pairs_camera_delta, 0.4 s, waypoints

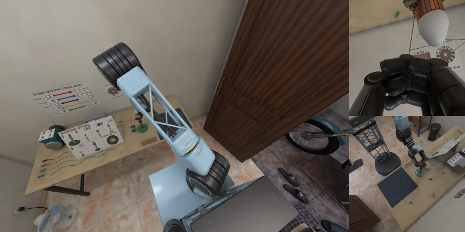R -323 -126 1077, -36 -28 89, -93 5 -36, 0, tips 0 9 157, 30 -24 125, 0 -18 120, -30 -25 119. Base. Camera 1092, 0 -62 -78

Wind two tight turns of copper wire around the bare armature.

position x=+39 y=+21 z=+10 rotation rx=-9.2 ry=+0.2 rz=+22.5 thumb thumb_x=+0 thumb_y=+9 thumb_z=-7 index index_x=+0 index_y=-1 index_z=-2 middle middle_x=+0 middle_y=-5 middle_z=-1 ring ring_x=+0 ring_y=+0 ring_z=+0 | base forward=+0 left=+0 turn_left=+0.0
